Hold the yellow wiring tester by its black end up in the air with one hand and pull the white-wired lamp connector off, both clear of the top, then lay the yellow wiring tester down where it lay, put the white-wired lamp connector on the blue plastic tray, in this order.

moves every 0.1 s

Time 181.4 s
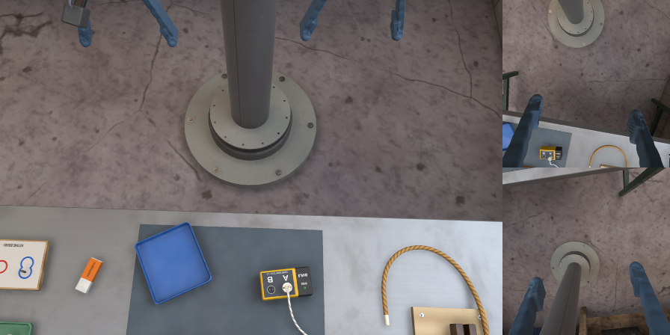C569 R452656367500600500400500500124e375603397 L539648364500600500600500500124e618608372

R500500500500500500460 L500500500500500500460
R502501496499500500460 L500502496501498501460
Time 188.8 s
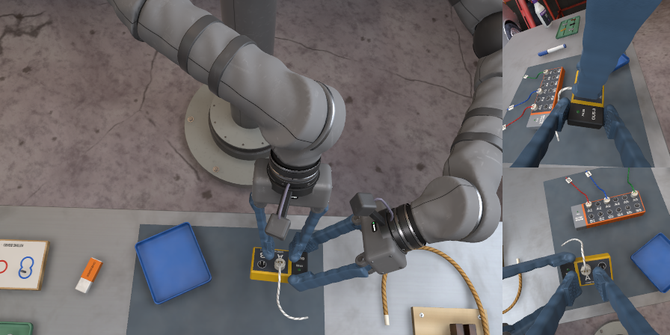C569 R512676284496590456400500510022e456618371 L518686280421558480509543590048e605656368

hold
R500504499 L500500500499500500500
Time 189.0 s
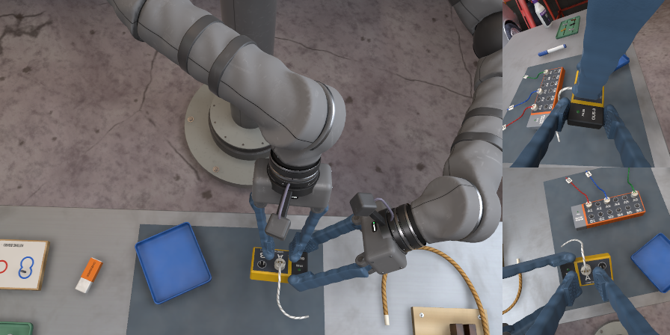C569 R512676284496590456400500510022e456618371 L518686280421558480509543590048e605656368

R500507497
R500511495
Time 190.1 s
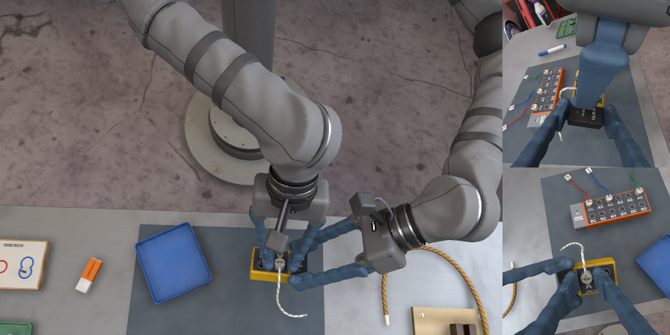C569 R512682281496590456401500510022e459622372 L518686280421558480509544589048e605656368

R500500500
hold
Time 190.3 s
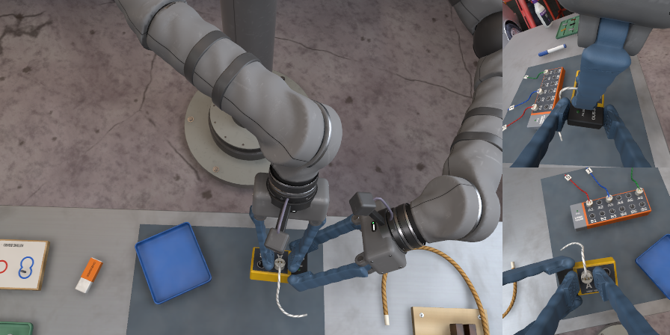C569 R512682281496590456401500510022e459623372 L518686280421558480509544589048e605656368

hold
R500500500
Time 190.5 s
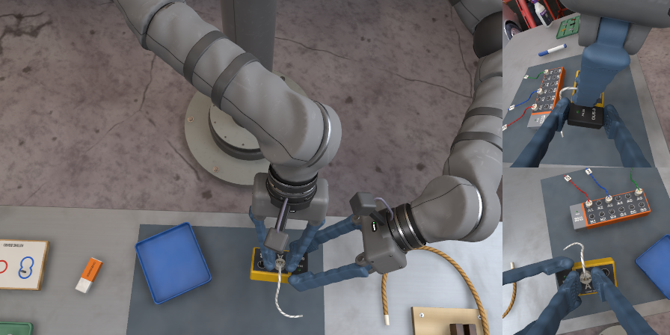C569 R512683281495589456401500510015e459623371 L518686280421558480509544589048e605656368

hold
hold
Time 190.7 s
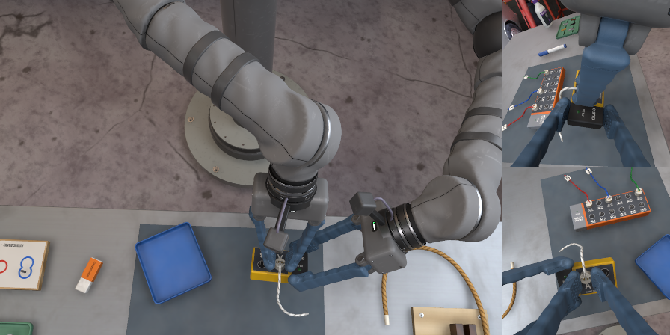C569 R512683281496589456401500510015e458623371 L518686280421558480509544589048e605656368

hold
R500498501
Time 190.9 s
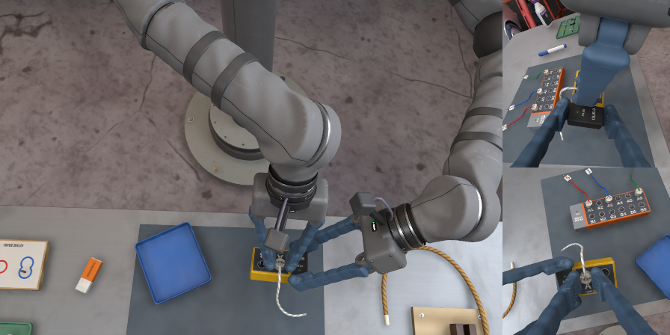C569 R512683281496589456401500510015e458623371 L518686280421558480509544589048e605656368

R500496502
R501492504
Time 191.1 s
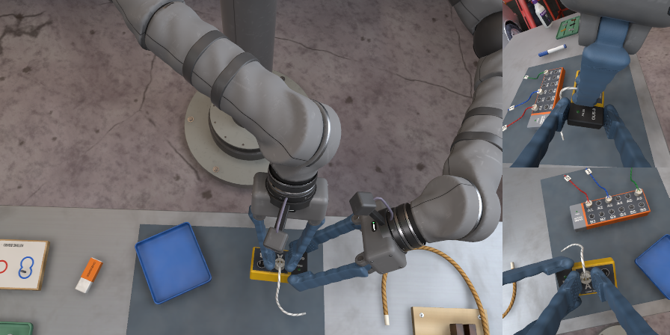C569 R512682281495589455401500510015e458622371 L518686280421558480509544589048e605656368

R501490505
R502486507
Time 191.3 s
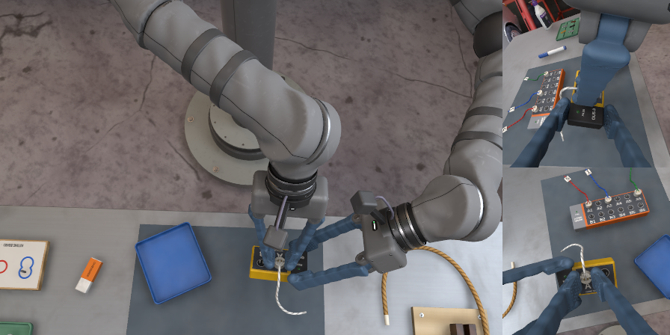C569 R512682281495589455401500510015e457622371 L518685280420557480510544589048e606656368

R502484508 L501503499
R502484508
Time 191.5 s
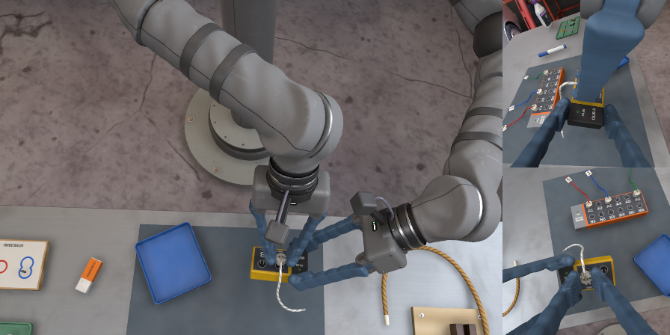C569 R512679283496589455401500510015e456620371 L518686280421558480509544589048e605656368

R500488506
R500492504
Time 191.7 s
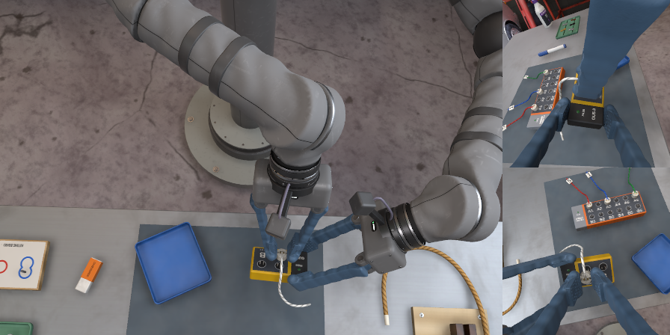C569 R512677284496589455400500510015e455618371 L518686280421558480509544589048e605656368

hold
hold
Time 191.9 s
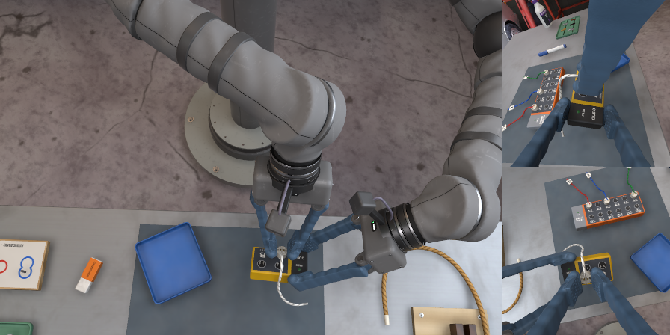C569 R512675284496589455401500510015e455618371 L518686280421558480509544589048e605656368

hold
hold
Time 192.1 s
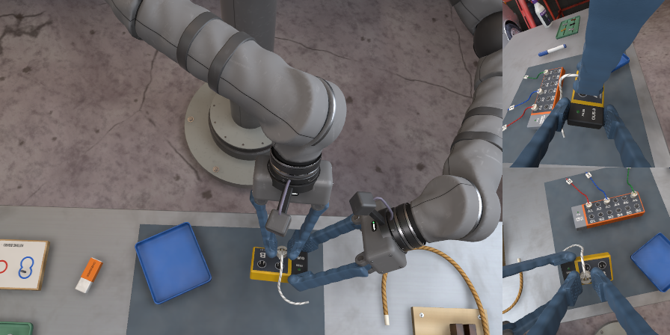C569 R512675284496589456401500510015e455618371 L518686280421558480509544589048e605656368

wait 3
R489501503503500500500 L502505498504499500500
R477502506506501499500 L503511497508497500500
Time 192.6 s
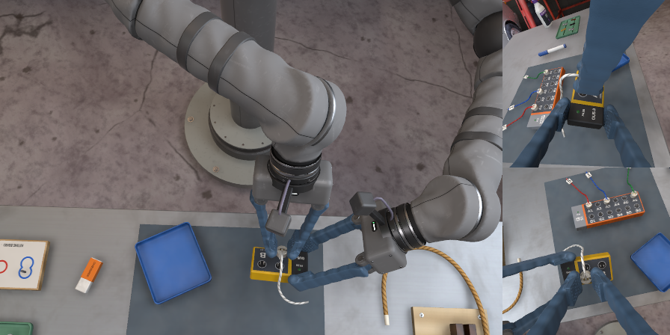C569 R512676285496590456401500510015e454618371 L518686280421558480509543590048e605656368

R459503509511502498500e467500496 L506520494513494500500
R446505513515503498500e459500496 L507527493517492500500
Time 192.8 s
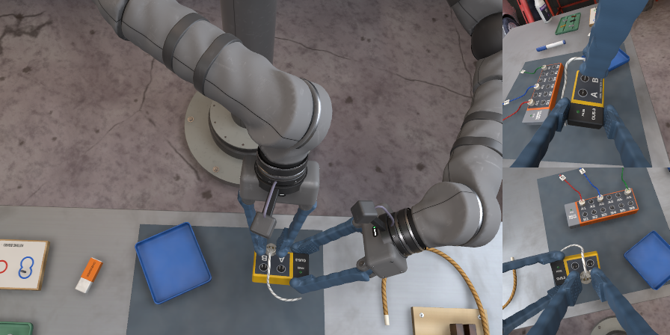C569 R508676285496591459401500511015e449617370 L519688279421559482508539592048e604656367

R438506515517503497500 L508533493520491499500
R434506516518503497500 L507537493521491499500
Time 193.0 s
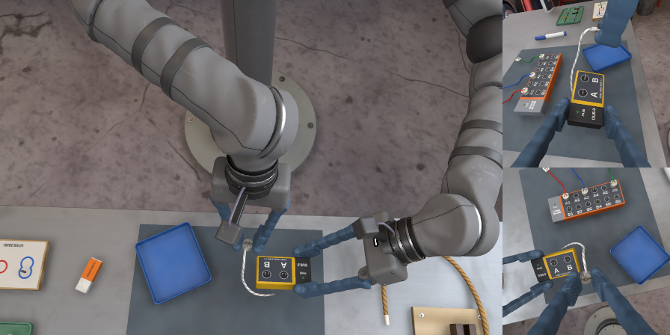C569 R497677288496595468401501513015e442617369 L520694278422561485502527596048e602657366

R433506517519504497500 L506536495520491499500
R434505517519504498500 L504535497517492499500
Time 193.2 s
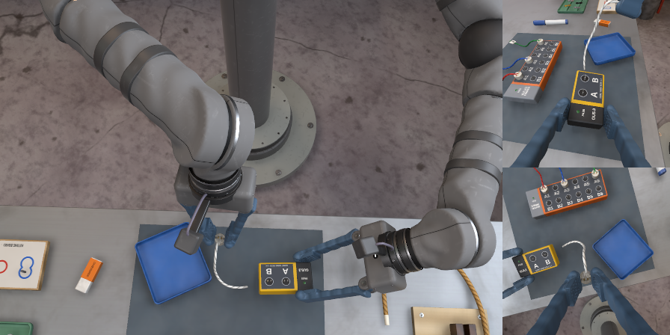C569 R486678290498598478401501514015e434617369 L522700277423563488497515599048e598657364

R439505516517504498500 L503529498514493500500
R447504514515503498500 L501523499510495500500
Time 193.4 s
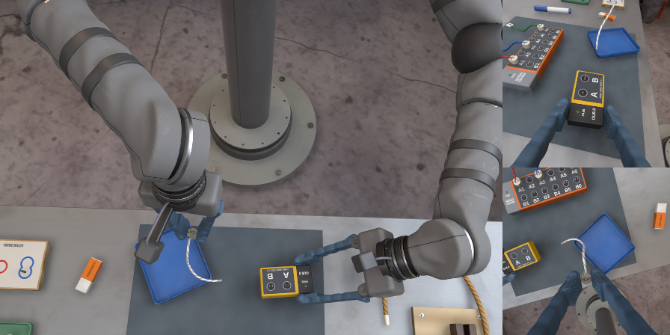C569 R475679293499599488401501517015e429616370 L522705277423564491493507600048e595658363

R459503511512502499500 L501516500507497500500
R470502508509501499500 L500510500504498500525
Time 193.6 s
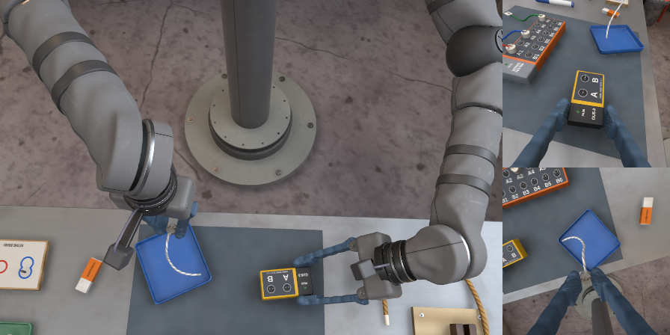C569 R468679295500600496402501518015e426616370 L522708276424564492491502600048e593659362

R483501505 L500505500
R491500502
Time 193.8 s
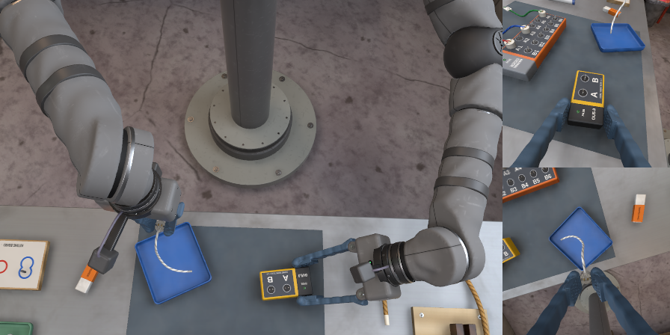C569 R464680296500600499402500518015e425616370 L522710276424564492490500600048e593659362

hold
hold
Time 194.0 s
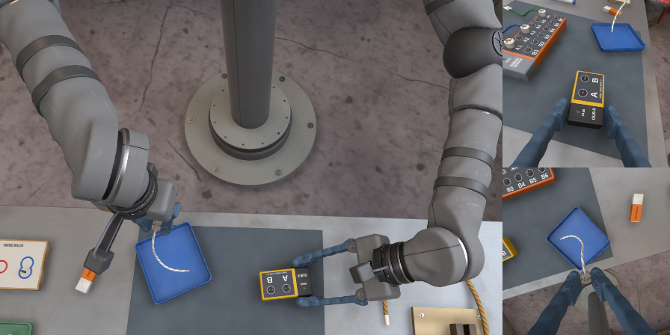C569 R463680296500600500402500519015e425616370 L522710276424564492490500600062e593659362

hold
hold
hold
